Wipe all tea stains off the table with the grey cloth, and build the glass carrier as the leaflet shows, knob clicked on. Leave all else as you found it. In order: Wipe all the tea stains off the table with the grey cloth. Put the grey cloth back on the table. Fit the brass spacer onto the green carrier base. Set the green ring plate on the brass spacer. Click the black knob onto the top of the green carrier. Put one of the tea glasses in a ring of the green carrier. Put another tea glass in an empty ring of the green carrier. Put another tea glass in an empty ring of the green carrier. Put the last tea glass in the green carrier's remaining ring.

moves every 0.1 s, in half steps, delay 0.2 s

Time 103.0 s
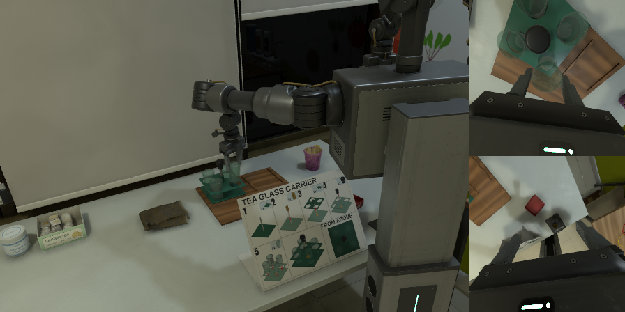C526 R624609582500600500600500506110e679510558 L488693609500600500571500570056e471596557

L497554502
L497548502
L500538500
L502528499
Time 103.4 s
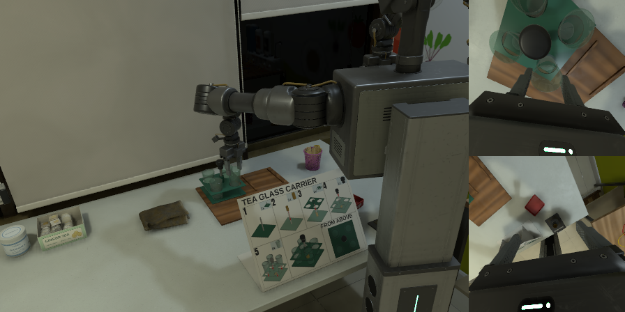C526 R624609582500600500600500506110e679510558 L487699609500600500572500570056e473600559

L502514499
L500504500500500500517
L500500500
hold
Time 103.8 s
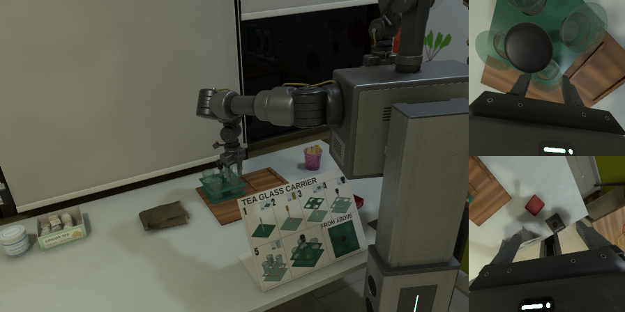C526 R624609582500600500600500506110e679510558 L487707610500600500572500570056e474604560

hold
hold
hold
L500470500
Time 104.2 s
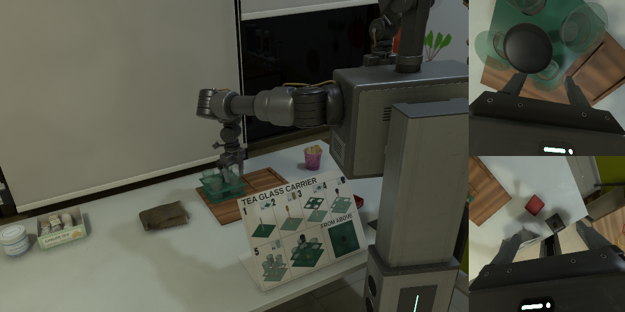C526 R624609582500600500600500506110e679510558 L487707610500600500572500570073e475604560

L502440496500500500536
L514420485
L524416471
L535414459e475452474
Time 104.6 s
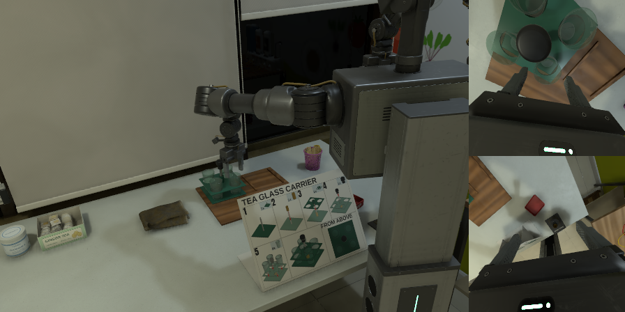C526 R624609583500600500600500506110e679510558 L488699609500600500572500570074e473601559

L541420453e480452470
L542424452e484444477
L541428450e489436481
L537438458e497446488
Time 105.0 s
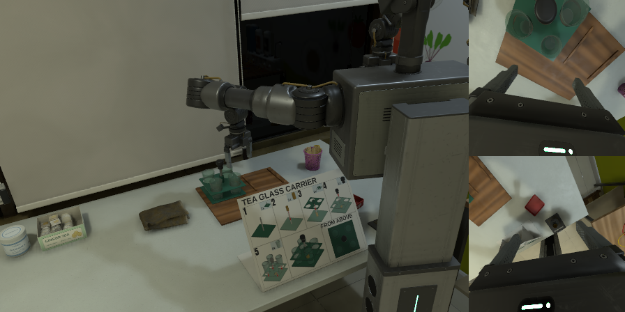C526 R624609582500600500600500506110e679510557 L495682601500600501572499570109e468591553

L526456468e498464489
L514476481e498482494
Le503490501
hold
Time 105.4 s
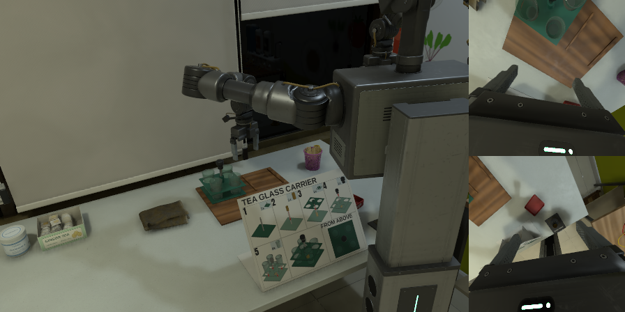C526 R625609582500600500600500506110e679510558 L502670593500600501572500570109e466580549

hold
hold
hold
L502498499
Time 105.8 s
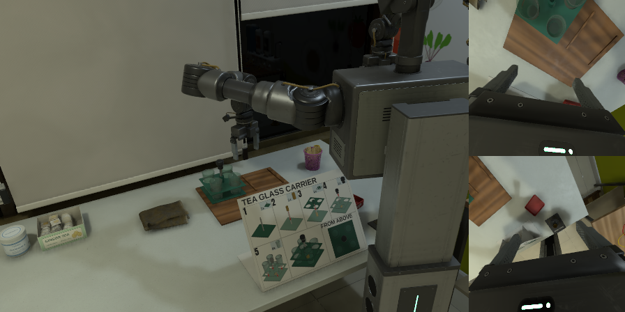C526 R624609583500600500600500506110e679510557 L502670593500600500572500570109e466579549

hold
hold
hold
hold
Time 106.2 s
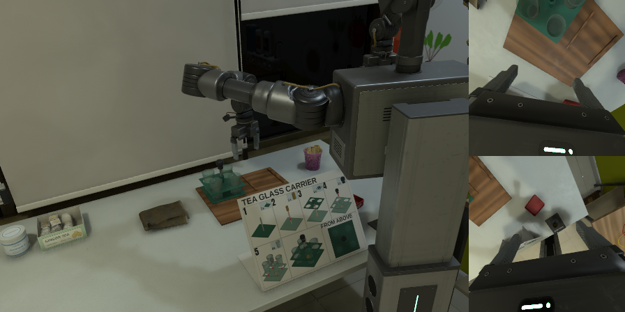C526 R624609582500600500600500506110e679510557 L502669593500600500572500570109e466579549

hold
L500500500
hold
hold
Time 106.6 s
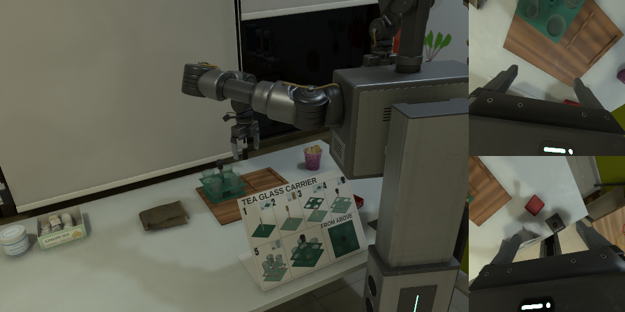C526 R624609582500600500600500506110e679510557 L502669593500600500572500570109e466579549

hold
hold
hold
hold
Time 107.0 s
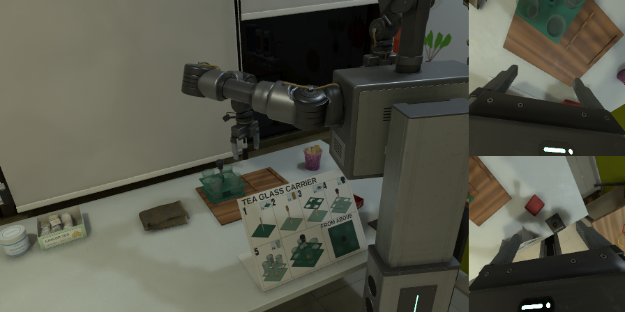C526 R624609582500600500600500506110e679510557 L502670593500600500572500570109e466579549

done
